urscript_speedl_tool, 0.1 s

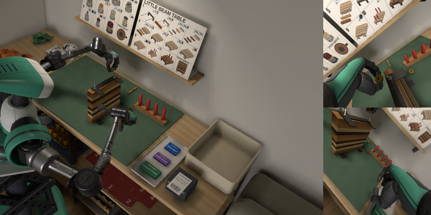R -25 1201 1146, 0 100 0, 35 0 94, 10, tips 18 29 106, 18 65 108, 7 44 74, -10 40 66, -21 40 60. L -129 1115 1511, 0 100 1, -57 1 -82, 20, tips 15 -28 124, 23 -64 125, 6 -64 125, -10 -43 56, -22 -42 51. Base. Camera 2232, 9 67 74, 99 -14 0

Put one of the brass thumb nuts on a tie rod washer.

speedl(in_tool([0.000, 0.000, 0.000, 0.00, 0.00, 0.00]), a=5) # right
rq_move(227) # right
set_thumb([0.000, 0.000, 0.000]) # right
set_index([0.000, 0.000, 0.000]) # right
set_middle([0.000, 0.000, 0.000]) # right
set_ring([0.000, 0.000, 0.000]) # right
set_little([0.000, 0.000, 0.000]) # right
speedl(in_tool([0.009, 0.002, 0.003, 0.02, 0.07, 0.06]), a=5) # left
rq_move(242) # left
set_thumb([0.000, 0.000, 0.000]) # left
set_index([0.000, 0.000, 0.000]) # left
set_middle([0.000, 0.000, 0.000]) # left
set_ring([0.000, 0.000, 0.000]) # left
set_little([0.000, 0.000, 0.000]) # left
set_base([0.000, 0.000, 0.00])
